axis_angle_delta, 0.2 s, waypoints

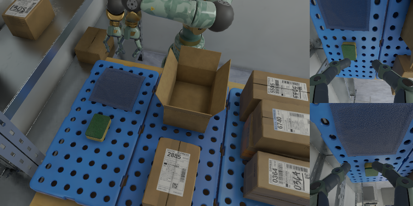R 478 107 179, 36 33 -87, -68 73 0, 24, tips 0 -18 97, 0 17 97. L 474 263 298, 22 9 -97, -65 76 -7, 24, tips 0 18 96, 0 -17 97. Camera 689 795 855, -28 -48 -83, -87 50 0

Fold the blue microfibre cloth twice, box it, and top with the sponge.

right position: 0.6 -0.5 -1.9; gripper: 2.4; thumb: 0.0 0.0 0.0; index: 0.0 0.0 0.0
left position: 2.8 -1.7 -4.2; rotation: 0.80 -0.59 0.11 4.5; thumb: 0.0 0.0 0.0; index: 0.0 0.0 0.0
